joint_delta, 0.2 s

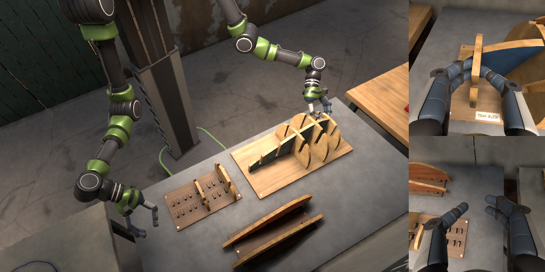R joints 47 10 94 58 -99 43, 545 -491 254, 70 -6 -71, -9 -100 0, 29, tips 0 -24 146, 12 22 147, -12 22 147. L joints 33 21 56 60 -85 12, 652 387 140, 78 -15 -61, -23 -97 -5, 6, tips 0 11 145, 12 -13 147, -12 -13 146. Torso joints 831. Base. Camera 857 -405 1044, -47 30 -83, 66 75 -11

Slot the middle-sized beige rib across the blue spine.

R500500500500500500501t500500500i500500500m500500500 L502487540498484523502t500502500i500498500m500498500 B500500500
